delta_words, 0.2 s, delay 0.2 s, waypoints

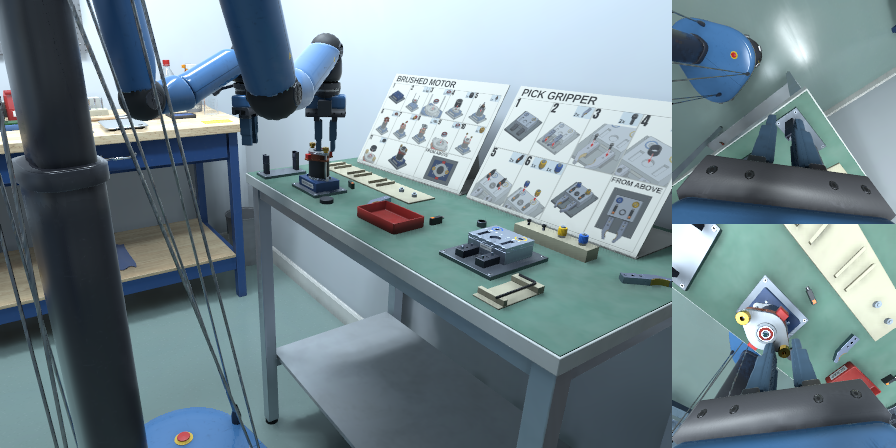R -23 259 1224, 0 100 0, 100 0 -6, 23. L -234 274 1365, 0 100 0, 28 0 96, 23. Base. Camera 380, 0 36 93, 100 -1 0

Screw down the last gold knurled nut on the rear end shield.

R up 1 tipaway 0 close 1 L right 1 up 1 near 1 cw 1 B499499500
